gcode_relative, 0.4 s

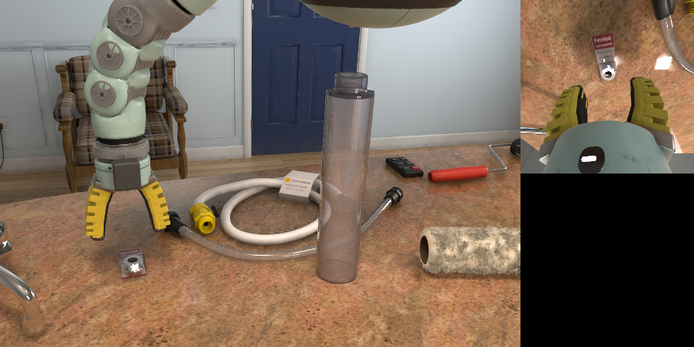R 205 -422 75, 7 -1 -100, -15 99 -2, 58. Camera 839 -372 403, -91 19 -38, 20 98 1

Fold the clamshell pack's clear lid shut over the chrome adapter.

G91 G1 X0.9 Y0.7 Z30.1 A0.0 B0.0 C0.0 S56.6
